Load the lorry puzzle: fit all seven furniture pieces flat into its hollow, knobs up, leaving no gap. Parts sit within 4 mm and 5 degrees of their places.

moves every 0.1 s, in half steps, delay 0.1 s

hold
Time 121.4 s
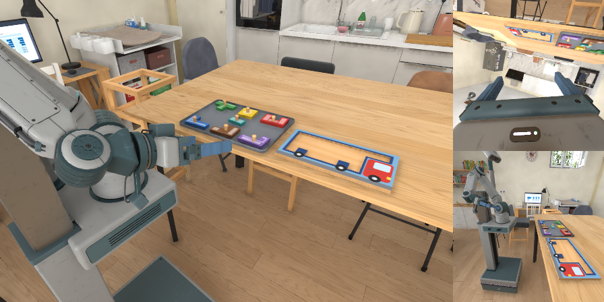C534 R491573364577527558436531570110e382507364

Re509494505
Re521484515
hold
hold
hold
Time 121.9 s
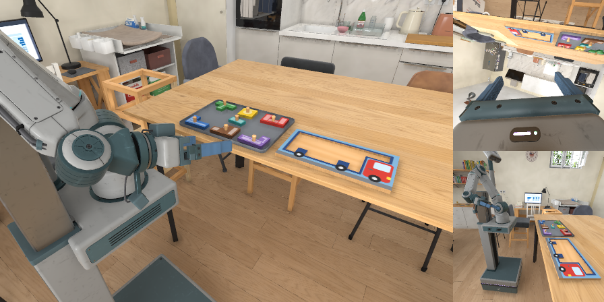C534 R491573364577527558436531570110e384505366

hold
hold
B500500498
B502500492
B504500482
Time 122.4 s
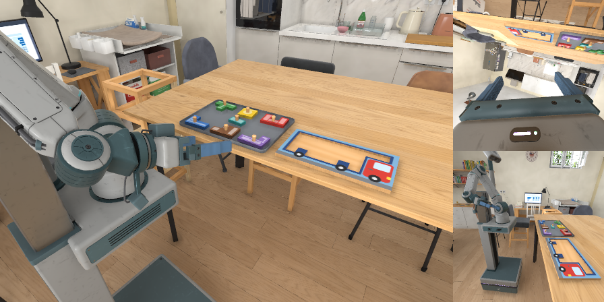C534 R491573363577527558436531570110e384505366

B507500470
R500500500 B510500460
B512499451
B514499442
B516499435
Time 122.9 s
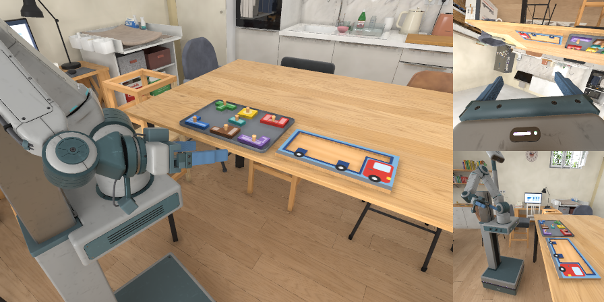C534 R490573355585527545448531579110e385506374

B517499430
B518499425
R499500498 B519499420
B520498418
B520498417
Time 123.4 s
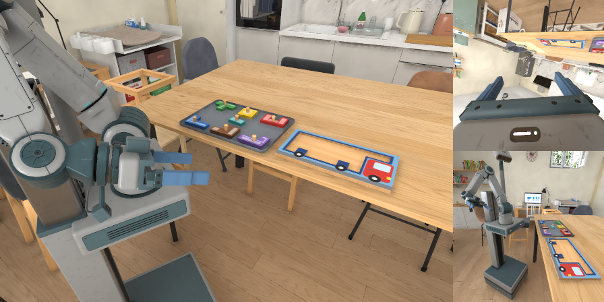C534 R485573341594527520471531591110e390506388

B520498418
B520498421
B519499425
B517499431
B515499437
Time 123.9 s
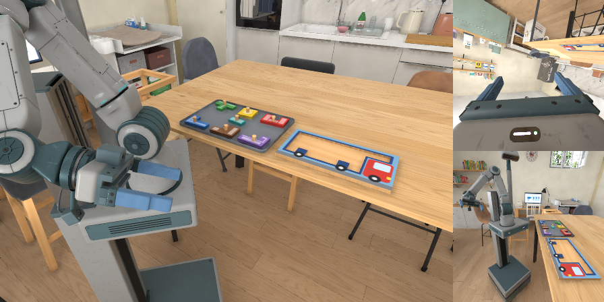C534 R476573328596527493498531595110e398506400

B513499443
B512499452
B510499462
R502500499 B507499472
B504499483
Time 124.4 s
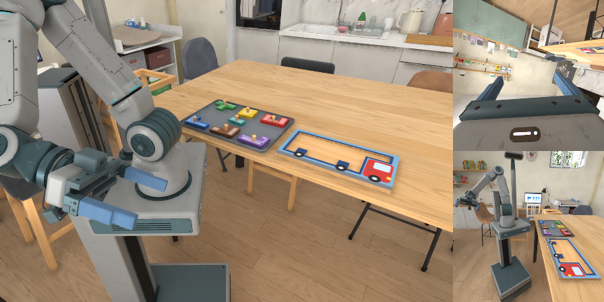C534 R469573322593527477514531594110e404506406

R500500500
hold
hold
hold
R504500498499498503460 B500500500
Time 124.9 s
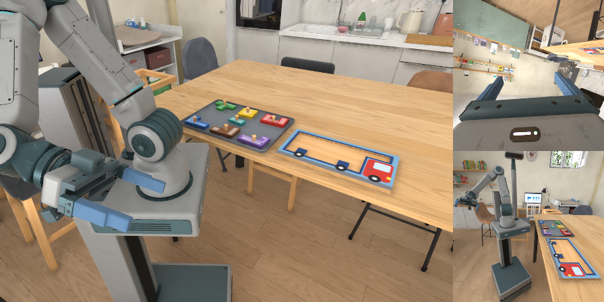C534 R469573322593527476515531594110e405506406

R510500498494496507460
R527502493485488517460
R546502490476478530475
R570504486465464541500
R588504487456454546500
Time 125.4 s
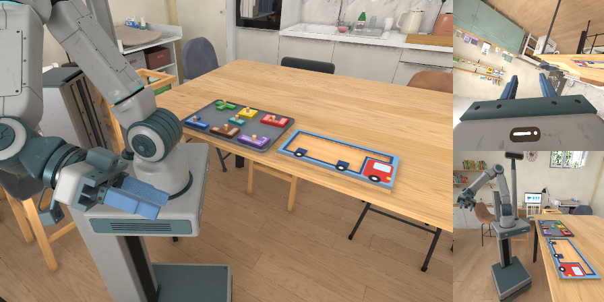C534 R478574320589543485492548587045e412502401

R603506492453446548500
R608506499451440544500
R612508508453436539500
R611508517458436535500
R612510525460434530500
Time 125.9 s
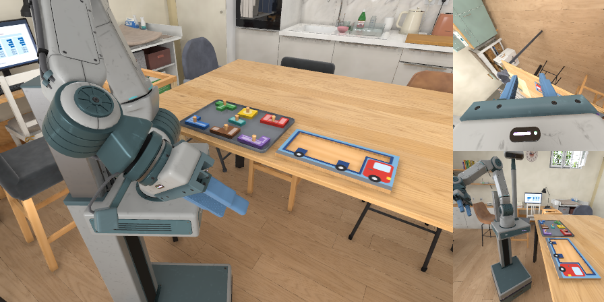C534 R507575320569572505432562539045e435495391

R612510534463434526500
R608510542466432523500
R605512549469432519500
R604514558472430516500
R599514565473430513500
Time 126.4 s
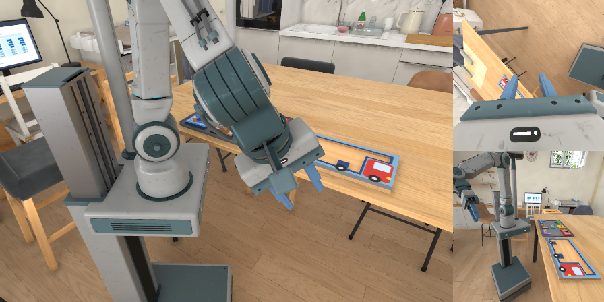C534 R536578333545588517417548471045e471494395

R593514572476430510500
R589514580479430507500
R584516588483430505500
R578516593484430504500
R571516598486430504500
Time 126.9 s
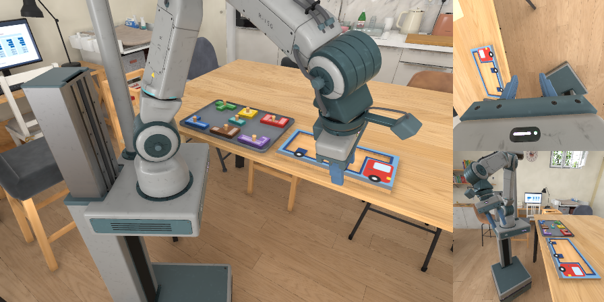C534 R559583355525594522452532418045e486498402

R566518602488430503500
R558520608489430500500e535518533
R551522611493432499500e532518534
R544522616495434498500e526516532
R538522618497434497500e523514529
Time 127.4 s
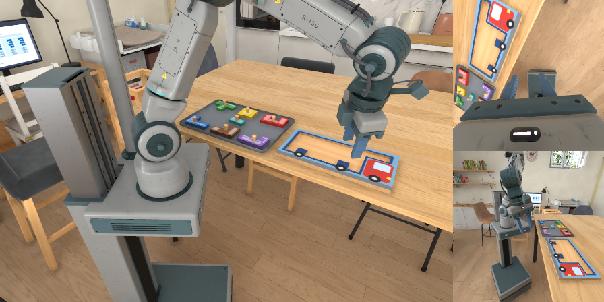C534 R573588384509596525511524404045e495503410

R531524621498434494500e519514531
R523526623500434494500e518514532
R517526625502436495500e515514531
R511526625504438494500e515514531
R503528627505438491500e511514532
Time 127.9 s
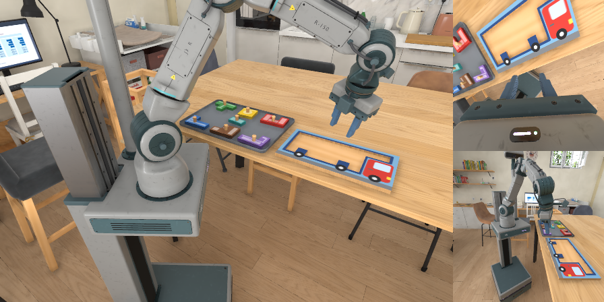C534 R579595417498596527565522427045e500507419

R495528628505438491500
R488530626505438491500
R483530626508440492500
R476532625510442492500
R472534624511442491500e505516537
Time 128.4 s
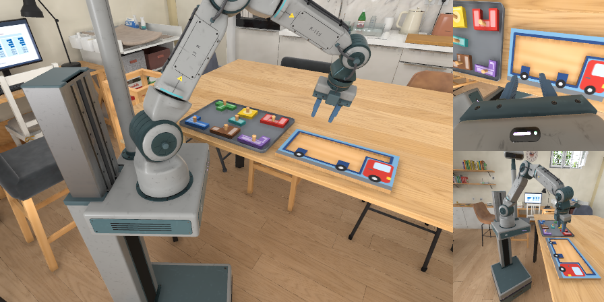C534 R575603451489595529595519475045e502511427

R465534623511442489500
R457534622511442489500
R450534618513444490500
R445538614516444491500
R441540609514446492500e500518537
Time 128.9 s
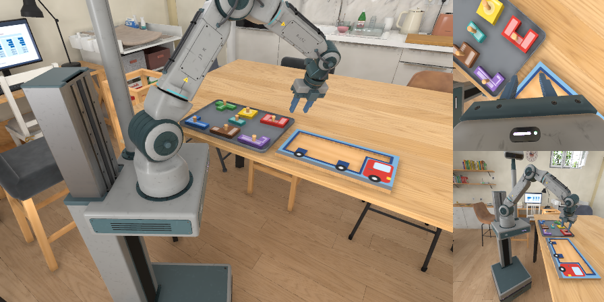C534 R563613483481593531595510529045e503515436

R439538599513450490500e498518538
R444536579512460493500
R457534557508470494500
R474528532506482498500
R485518517504492498500
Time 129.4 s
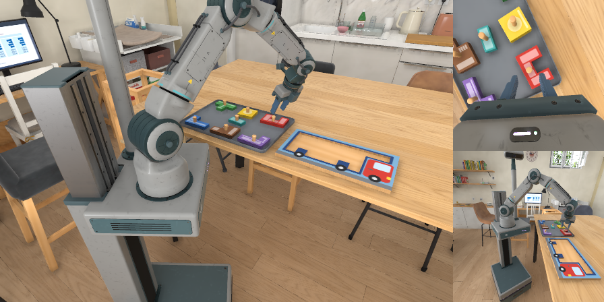C534 R550623502475591532580501560045e503519444

R495510504502498499500
hold
hold
hold
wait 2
R498506501
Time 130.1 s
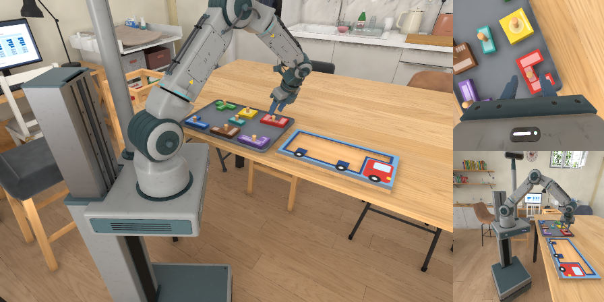C534 R550624502475591532580500560045e503520444

R498514505
R497524508
R496530512500500500495
R496532510
R495530509500500500490
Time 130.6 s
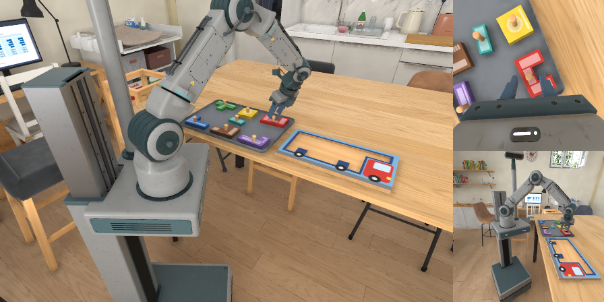C534 R549629504475591532580501561040e505523446

R498520505
R498512501
R500504500
hold
R500500500500500500478
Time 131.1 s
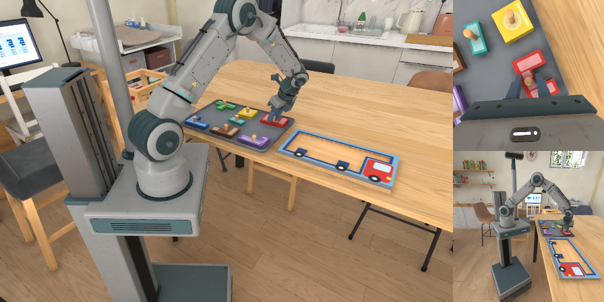C534 R548633505475591532580501561030e506524447

hold
hold
hold
R500498500
R500490500
R500480500
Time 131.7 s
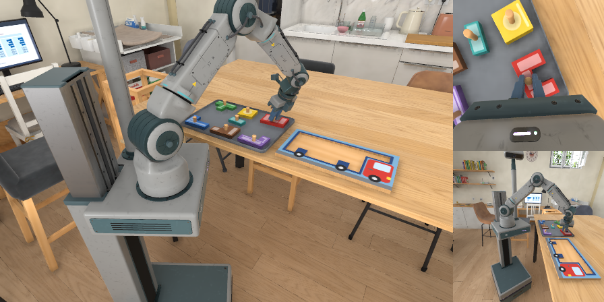C534 R548633505475591532580501561015e506524447

R499466498e483484496
R499454498e481480495
R500454500
R500466500
R502482499
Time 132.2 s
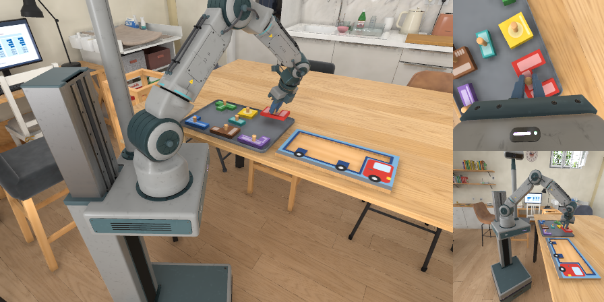C534 R548623505475591532580501561015e502520445

hold
hold
hold
R501496497500504500500
R502490495500512500500
R506484484502528499500
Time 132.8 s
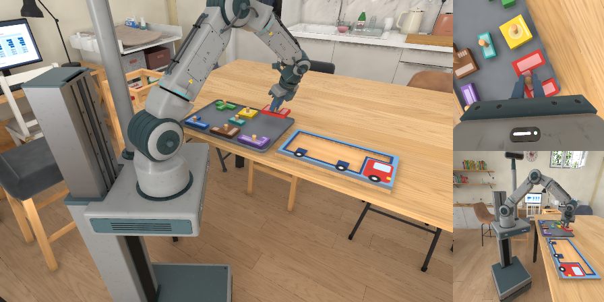C534 R549621505476591533582501557015e501519444

R511480474500546500500
R517476463500564500500
R518476460500576500500
R520482455500582500500e449464482
R521488452500584500500e449470491
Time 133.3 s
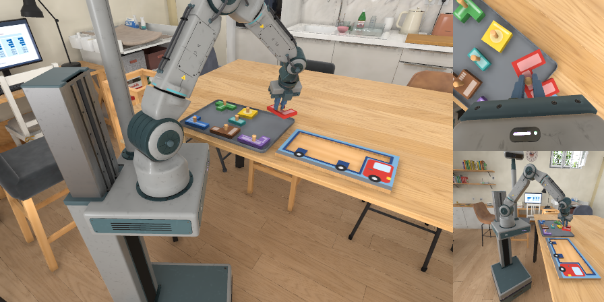C534 R553616495499591541600500502015e492509438

R522494454500584500500
R522498454500584500500
R521500452500584500500
R519500453498584501500
R519500453498584501500e448506547
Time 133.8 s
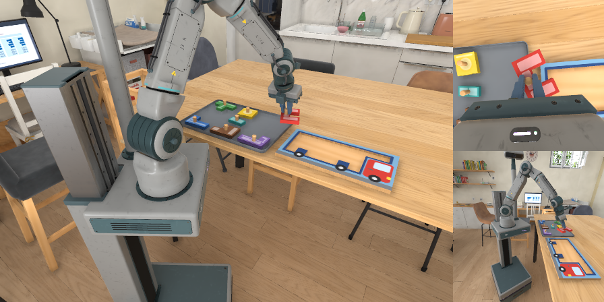C534 R559615483528591530572501431015e480505439

R519502453500584500500e447518565
R521504452500584500500e446532579
R521502450498584501500
R521504450498584501500
R519508453497584499500
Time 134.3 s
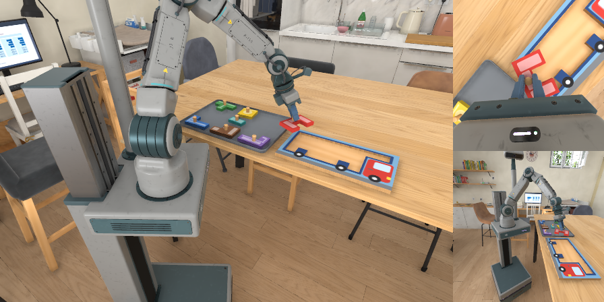C534 R564616470541591502504501400015e467514459

R519514451497586499500
R519520451500586500500
R519524453500582500500e519598577
R518526454500578500500
R512528462498564501500
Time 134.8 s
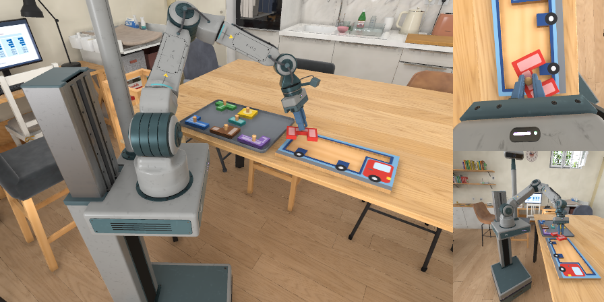C534 R569621458531591473434500425015e468538480

R510528472500548500500
R506524482499528498500
R501522493500512500500
R499516498
R500510500
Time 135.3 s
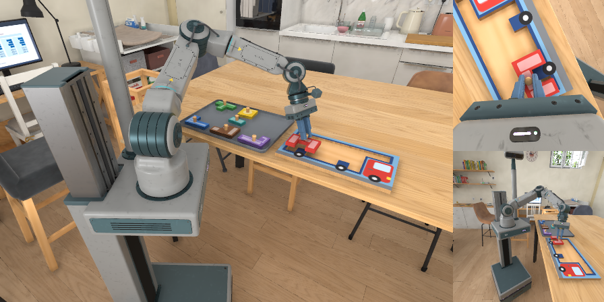C534 R571627454524591466418500443015e473547484

R500504500
hold
hold
R499502498
R501504497
R502508495
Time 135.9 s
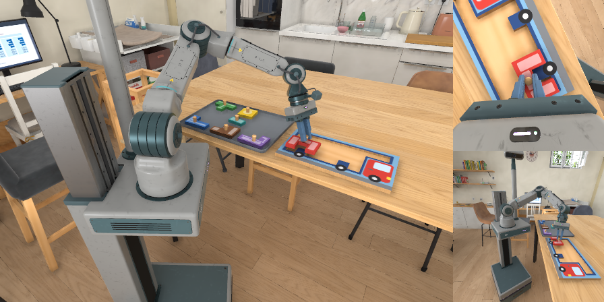C534 R571628453524591466418500443015e474547484

R502510495
R501510497
R500508500
R500510500
R499510498
